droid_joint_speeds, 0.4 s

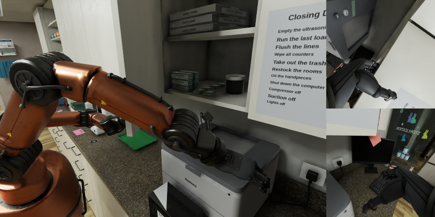R joints 40 22 -11 83 16 12 21, 471 -651 408, 57 12 -81, 22 -98 1, 81, tips 13 -10 103, 18 89 104, 3 90 105, -11 90 102. L joints 13 100 76 105 -35 -46 92, 486 -243 516, 28 -42 86, -65 58 49, 67, tips 13 2 104, 17 -80 105, 3 -76 105, -10 -80 102. Torso joints 362. Camera 92 -804 717, 60 73 -33, 76 -65 -4

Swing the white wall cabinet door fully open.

[0.27, -0.01, 0.50, -0.09, 0.27, 0.07, -0.23, 0.00, 0.000, 0.000, 0.000, 0.000, 0.000, 0.000, 0.000, 0.000, 0.000, 0.000, 0.000, 0.000, 0.47, -0.12, -0.02, 0.57, 0.10, 0.17, 0.09, 0.15, 0.000, 0.000, 0.000, -0.001, -0.004, 0.000, 0.001, -0.008, 0.000, 0.000, -0.003, 0.000, 0.000]
